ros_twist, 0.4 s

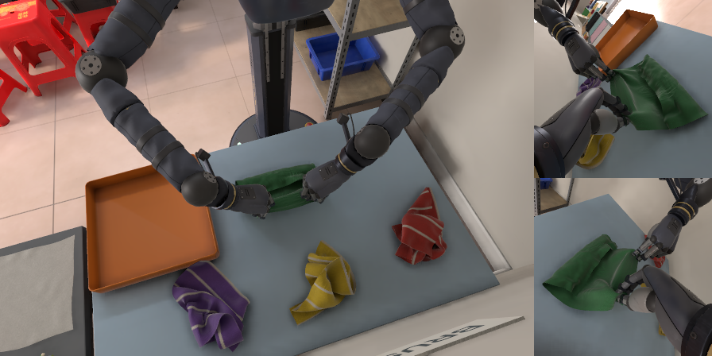R 532 -232 88, 8 0 -100, -1 100 0, 0, tips 13 48 124, 24 57 126, 6 61 125, -10 43 56, -22 42 51. L 534 -64 87, 8 0 -100, -1 100 0, 0, tips 15 -47 124, 24 -58 125, 6 -60 125, -10 -43 56, -22 -42 51. Base. Camera 829 -262 847, -44 10 -89, 28 96 -3

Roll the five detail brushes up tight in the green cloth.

right_twist: {linear: {x: -0.066, y: -0.001, z: 0.042}, angular: {x: 0.01, y: -0.13, z: 0.00}}
right_gripper: {position: 0.000}
right_thumb: {thumb_x: 0.000, thumb_y: 0.000, thumb_z: 0.000}
right_index: {index_x: 0.000, index_y: 0.000, index_z: 0.000}
right_middle: {middle_x: 0.000, middle_y: 0.000, middle_z: 0.000}
right_ring: {ring_x: 0.000, ring_y: 0.000, ring_z: 0.000}
right_little: {little_x: 0.000, little_y: 0.000, little_z: 0.000}
left_twist: {linear: {x: -0.066, y: 0.001, z: 0.045}, angular: {x: 0.01, y: -0.13, z: 0.00}}
left_gripper: {position: 0.000}
left_thumb: {thumb_x: 0.000, thumb_y: 0.000, thumb_z: 0.000}
left_index: {index_x: 0.000, index_y: 0.000, index_z: 0.000}
left_middle: {middle_x: 0.000, middle_y: 0.000, middle_z: 0.000}
left_ring: {ring_x: 0.000, ring_y: 0.000, ring_z: 0.000}
left_little: {little_x: 0.000, little_y: 0.000, little_z: 0.000}
cmd_vel: {linear: {x: 0.000, y: 0.000}, angular: {z: 0.000}}
